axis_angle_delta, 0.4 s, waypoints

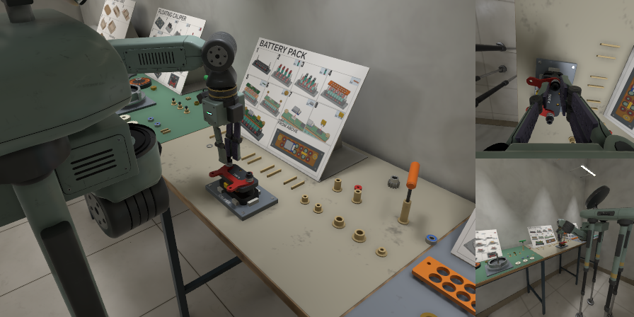R 513 123 104, 0 0 -100, 99 13 0, 19. Base. Camera 86 -554 572, 48 71 -52, 81 -58 -5

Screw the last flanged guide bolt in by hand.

position: 0.0 -0.1 0.0; rotation: 0.00 0.00 1.00 20.0; gripper: 0.0
base: 0.0 0.0 0.0
